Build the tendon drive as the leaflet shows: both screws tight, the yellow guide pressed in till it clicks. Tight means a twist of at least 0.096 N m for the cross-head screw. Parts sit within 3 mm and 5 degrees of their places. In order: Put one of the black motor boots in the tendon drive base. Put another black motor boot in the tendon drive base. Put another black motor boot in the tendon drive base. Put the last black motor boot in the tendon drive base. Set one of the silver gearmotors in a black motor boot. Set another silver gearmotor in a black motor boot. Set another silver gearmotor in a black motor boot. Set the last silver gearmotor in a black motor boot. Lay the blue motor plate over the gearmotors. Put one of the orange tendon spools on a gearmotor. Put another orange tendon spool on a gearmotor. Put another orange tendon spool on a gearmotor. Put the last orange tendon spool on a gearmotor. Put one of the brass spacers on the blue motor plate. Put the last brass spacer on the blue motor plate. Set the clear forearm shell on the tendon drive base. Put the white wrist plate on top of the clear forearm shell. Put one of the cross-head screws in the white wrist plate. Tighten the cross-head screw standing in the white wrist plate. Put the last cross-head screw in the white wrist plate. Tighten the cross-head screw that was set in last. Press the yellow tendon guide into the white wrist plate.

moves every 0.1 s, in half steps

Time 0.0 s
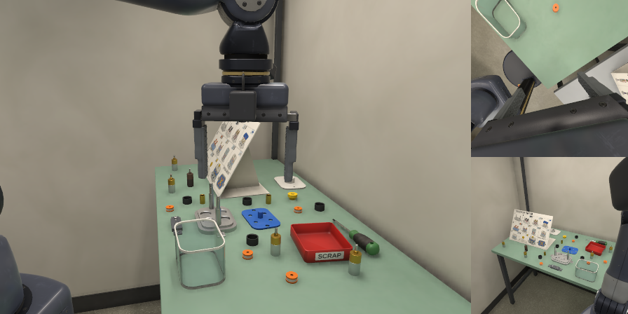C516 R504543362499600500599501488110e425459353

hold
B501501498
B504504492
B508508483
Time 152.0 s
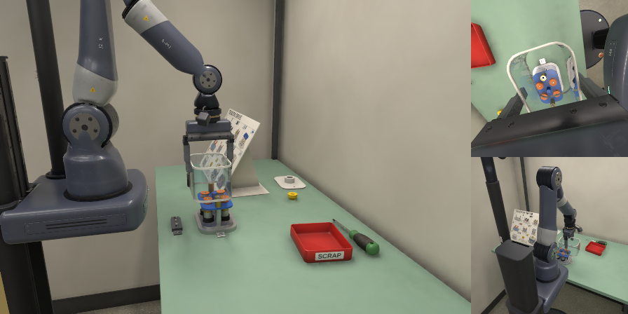C516 R484571463500600499403499475099e430447452

R510506605
R508506583502502501500
R505504557
R503502528
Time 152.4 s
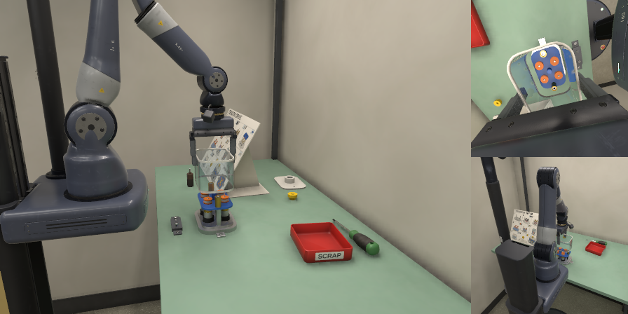C516 R485572479499600499403499476099e435448458

hold
hold
hold
R500516500
R500534500
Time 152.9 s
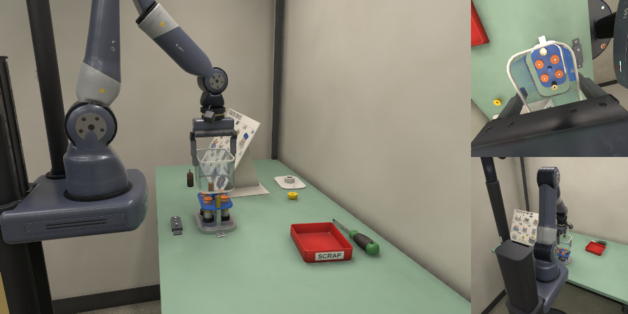C516 R485573479499600500403499476099e437449459

R500544500
R500542500
R498532501
R498522499
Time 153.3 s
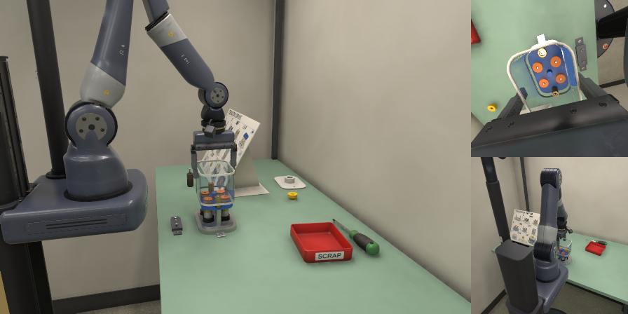C516 R485582479499600500403499476099e445452462

R499516498
R499514498
R499508498
hold
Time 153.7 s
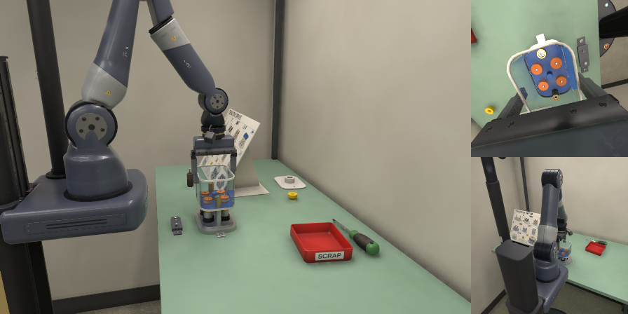C516 R485585479499600500403499476099e447453463

hold
R500514500
R500530500
R499538498
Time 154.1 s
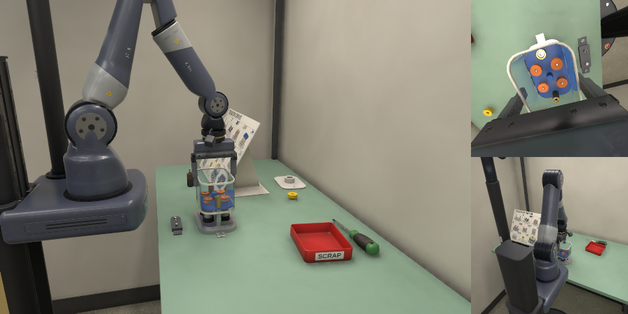C516 R485589479499600500403499476099e451455465

R499538498
R499536498
R500532500
R500526500
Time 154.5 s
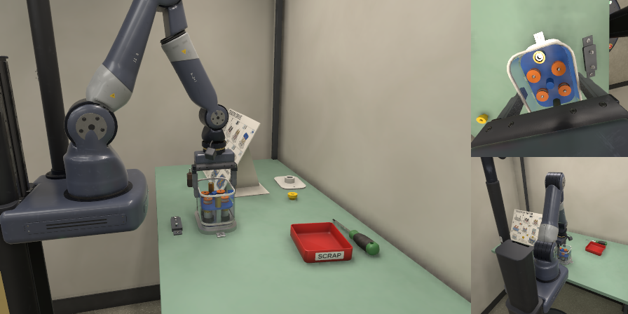C516 R485597479499600500403499476099e458459468

R498520499
hold
R500504500
hold
hold
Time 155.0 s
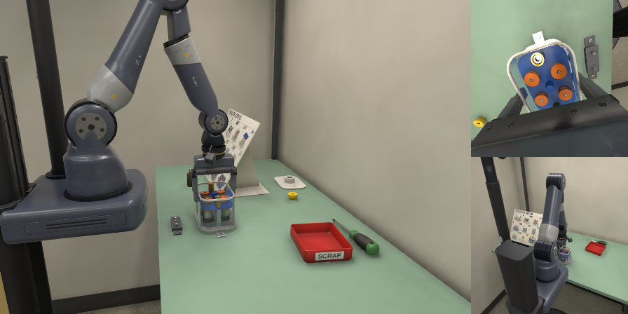C516 R485599479499600500403499476099e460460469

R500504500500500500511
hold
hold
hold
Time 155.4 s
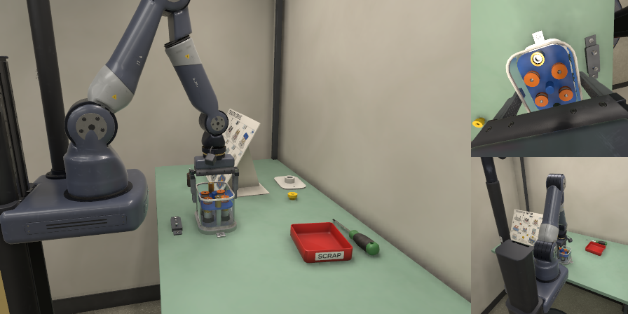C516 R485600479499600500403499476110e461461469

R500482500
R500456500
R510434499500486500500
R532430498500462500500
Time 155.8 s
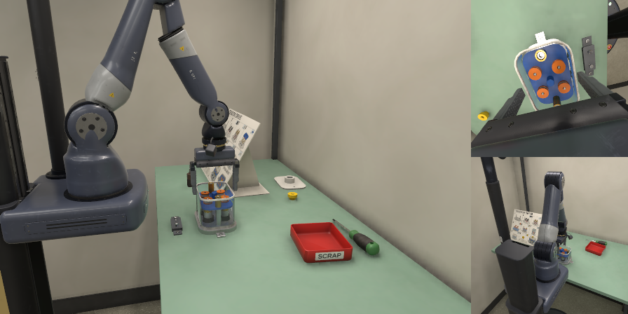C516 R486592480499600500404499472110e454456466

R562448498500446500500
R587478500499444498500
R601502500499448498460
R606508501500448500460
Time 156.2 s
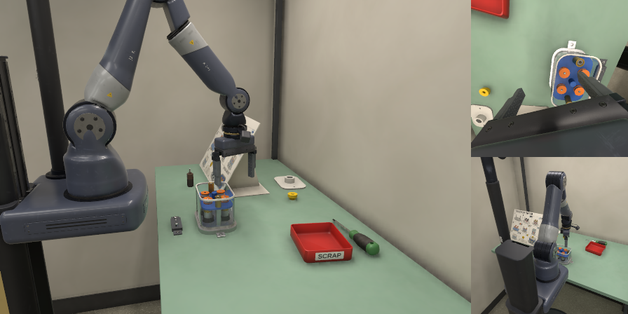C516 R503585480500600500423500437108e457458464

R606508501500448500460
R605508499499448498461
R603508499499448498500
R603508499499448498500
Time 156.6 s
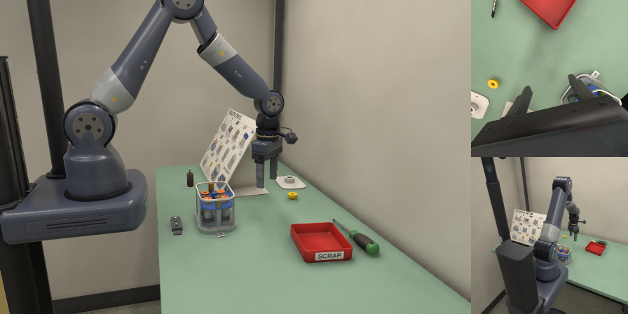C516 R527587480499600500453499412072e471467465

R606508501499448498500
R603506499499448498500
R601506500499450498500
R601506500500450500500
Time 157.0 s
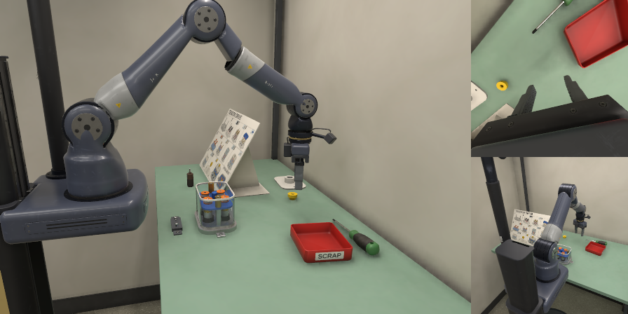C516 R550589480500600500490500400060e484480465

R585506500500456500500
R564504499501468498500
R537500500501480498500
R515500500
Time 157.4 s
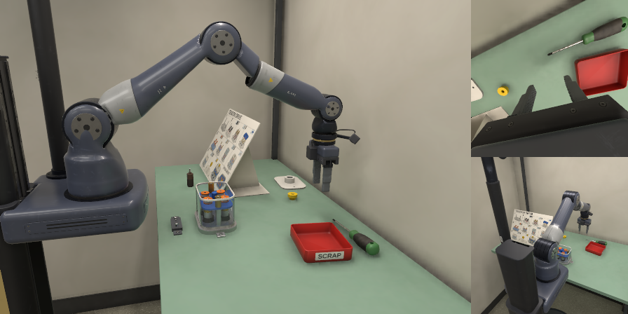C516 R564590480500600500516500401060e492491465

R502500499
hold
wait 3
R498496499
hold
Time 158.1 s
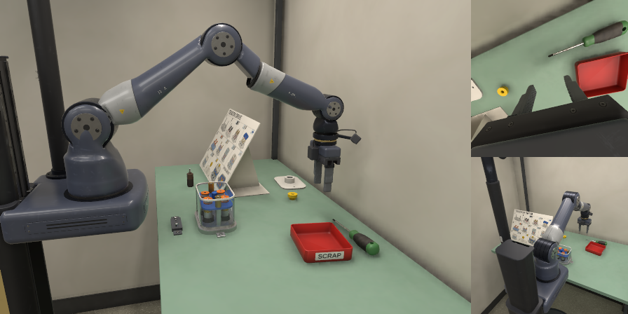C516 R565590480500600500516500401060e492491465

hold
hold
B500502500
B501510500
B503521500
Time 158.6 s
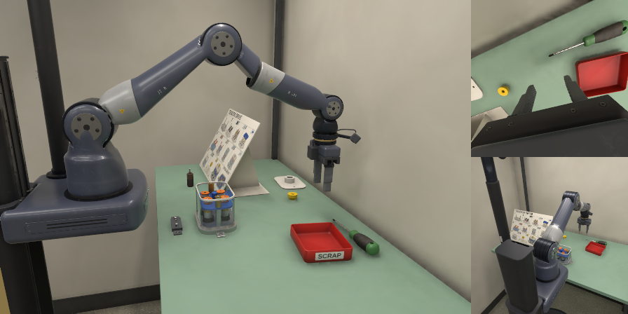C516 R565590481500600500516500401060e491491467

B504532500
B504541500
B505549500
R497498503 B507555500
